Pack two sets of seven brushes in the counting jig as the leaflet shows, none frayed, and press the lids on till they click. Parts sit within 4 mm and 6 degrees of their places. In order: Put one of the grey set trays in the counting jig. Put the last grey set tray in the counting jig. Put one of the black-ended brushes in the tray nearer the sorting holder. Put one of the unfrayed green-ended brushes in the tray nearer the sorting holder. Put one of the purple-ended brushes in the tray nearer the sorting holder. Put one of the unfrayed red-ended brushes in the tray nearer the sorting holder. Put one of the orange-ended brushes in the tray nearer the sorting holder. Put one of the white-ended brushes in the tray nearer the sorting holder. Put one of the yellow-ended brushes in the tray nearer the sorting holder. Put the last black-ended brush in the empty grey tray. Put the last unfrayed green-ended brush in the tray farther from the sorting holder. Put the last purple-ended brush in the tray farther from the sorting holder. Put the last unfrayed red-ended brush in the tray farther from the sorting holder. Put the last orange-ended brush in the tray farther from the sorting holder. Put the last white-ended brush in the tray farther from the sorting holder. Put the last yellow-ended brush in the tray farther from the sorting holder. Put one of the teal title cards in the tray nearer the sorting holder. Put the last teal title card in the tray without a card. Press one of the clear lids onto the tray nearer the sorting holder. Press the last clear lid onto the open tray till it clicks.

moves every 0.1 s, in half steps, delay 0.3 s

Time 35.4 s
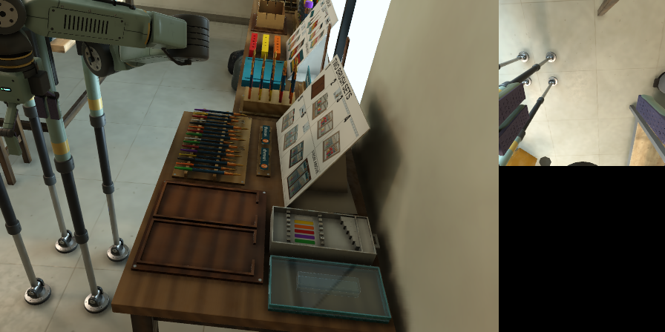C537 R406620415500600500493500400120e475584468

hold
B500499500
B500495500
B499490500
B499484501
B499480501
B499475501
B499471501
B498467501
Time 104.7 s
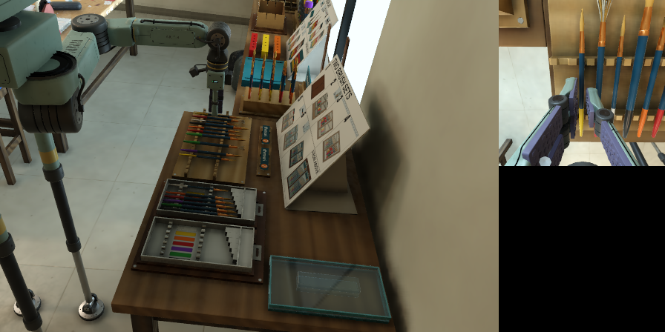C537 R488669540500600500495500400010e398613533

hold
R500500500500500500490
hold
hold
hold
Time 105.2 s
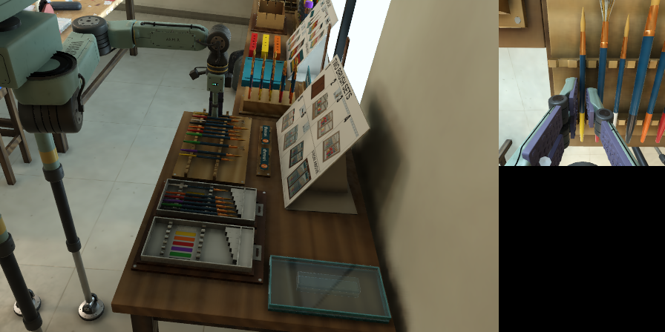C537 R488671540500600500495500400010e398614533

hold
hold
hold
hold
R500498500
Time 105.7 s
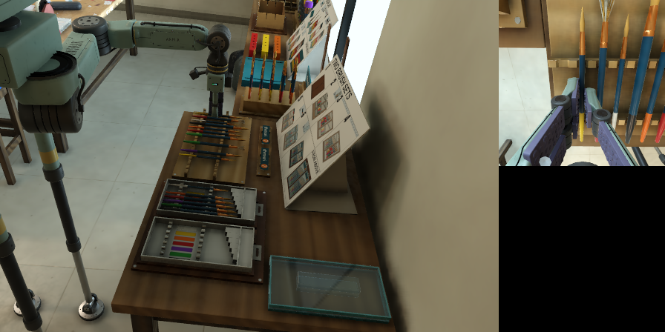C537 R488671540500600500495500400006e398614533

R500480500
R500462496
R498458477e501474497
R497468454e497476497
R496482424e495484498
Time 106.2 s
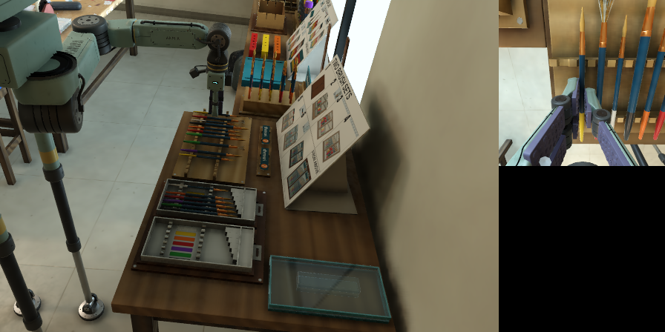C537 R488668540500600500495500400005e398613533

R496494403498500501500e502494499
R495500388e506494500
R495502384e511492500
R494500382e517490500
R494500386496500501500e526494501
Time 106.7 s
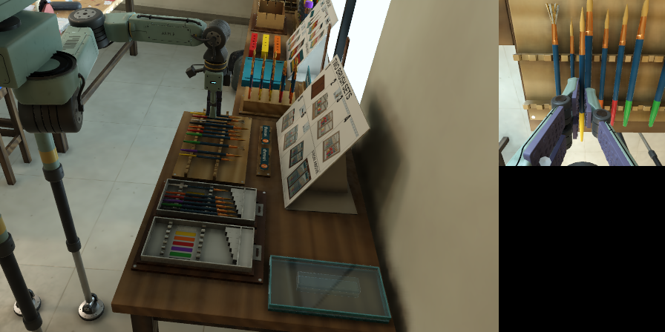C537 R487662523500600501496501400005e397609532

R494500386e532492500
R494500386e542490498
R495500384e551492499
R496500386e559486496
R494500382496500500500e567486491
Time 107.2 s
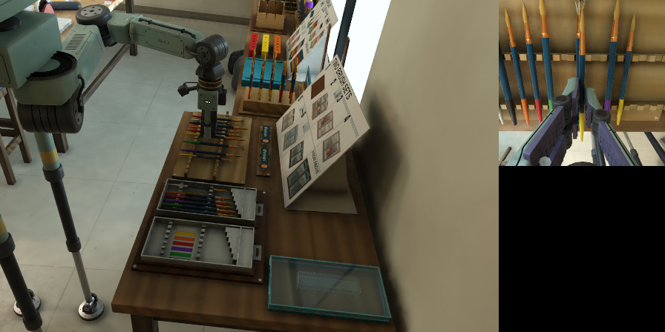C537 R486662493500600500496500400005e403606532

R493500384e572486487
R494500386e581484481
R495502390e589482474
R497506405e579486476
R497510428e562494478
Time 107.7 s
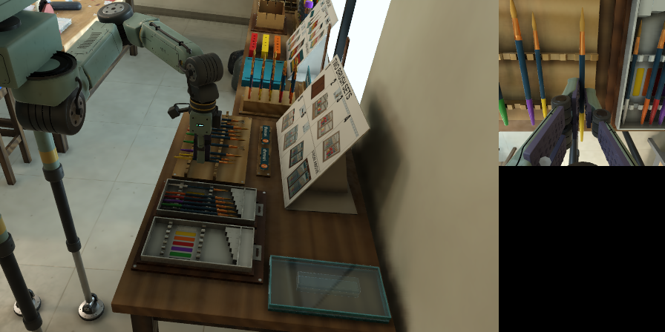C537 R484662463500600499496499400005e419602530

R498516458e538502487
R498520479e519506495
R500516494
R500508500
hold
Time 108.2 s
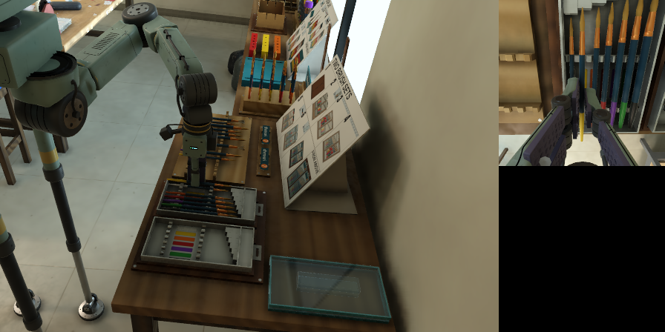C537 R483665444500600498496498400005e437599524

hold
hold
R500508500
R500516500
R500516500
R500512500
